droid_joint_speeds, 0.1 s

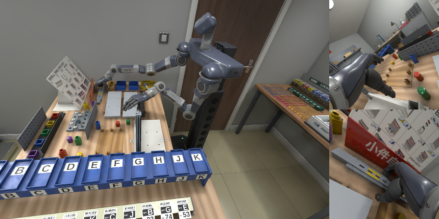R joints 29 62 -42 32 39 -47 -4, 726 -371 825, 5 0 -100, 99 -9 5, 67, tips 15 6 124, 24 87 125, 6 88 125, -10 40 66, -21 39 60. L joints -74 22 45 109 -64 -68 36, 518 110 968, 49 26 -83, -77 -31 -55, 96, tips 15 12 123, 21 -106 124, 4 -106 125, -13 -107 122, -28 -104 102. Torso joints 561. Base. Camera 588 925 1610, -27 -75 -61, -96 27 10

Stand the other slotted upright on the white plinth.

[0.02, -0.07, -0.04, 0.13, -0.14, 0.03, 0.21, 0.31, 0.000, 0.000, 0.000, 0.000, 0.000, 0.000, 0.000, 0.000, 0.000, 0.000, 0.000, 0.000, 0.000, 0.000, 0.000, 0.00, 0.00, 0.00, 0.00, 0.00, 0.00, 0.00, 0.00, 0.000, 0.000, 0.000, 0.000, 0.000, 0.000, 0.000, 0.000, 0.000, 0.000, 0.000, 0.000, 0.000, 0.000, 0.000, 0.000, 0.000, 0.000, 0.00]
